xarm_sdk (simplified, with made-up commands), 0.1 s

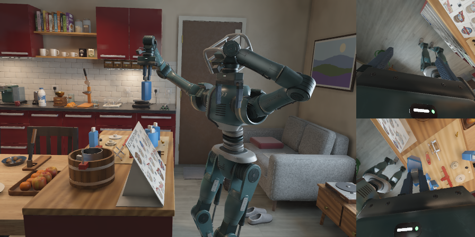R 421 -253 490, 11 10 -99, 67 -74 0, 15. L 323 339 424, 0 0 -100, 0 -100 0, 110. Base. Camera 1008 1136 564, -49 -85 -20, -87 49 3
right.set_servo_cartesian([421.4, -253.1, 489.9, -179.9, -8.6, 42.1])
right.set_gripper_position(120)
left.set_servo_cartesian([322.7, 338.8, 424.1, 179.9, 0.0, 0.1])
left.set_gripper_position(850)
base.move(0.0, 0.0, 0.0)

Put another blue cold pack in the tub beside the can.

right.set_servo_cartesian([421.1, -253.1, 490.8, -179.9, -8.6, 42.1])
right.set_gripper_position(4)
left.set_servo_cartesian([322.4, 338.6, 424.4, 179.9, 0.0, 0.1])
base.move(0.0, 0.0, 0.6)
